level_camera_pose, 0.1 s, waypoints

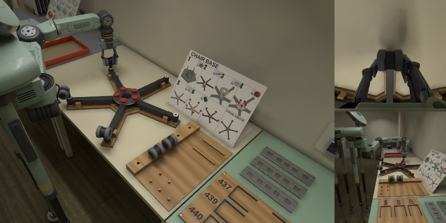R -289 728 1252, 0 100 0, 90 0 44, 52. Base. Camera 828, 4 66 75, 100 -6 0
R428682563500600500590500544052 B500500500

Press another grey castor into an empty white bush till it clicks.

R428687563500600500590500543043
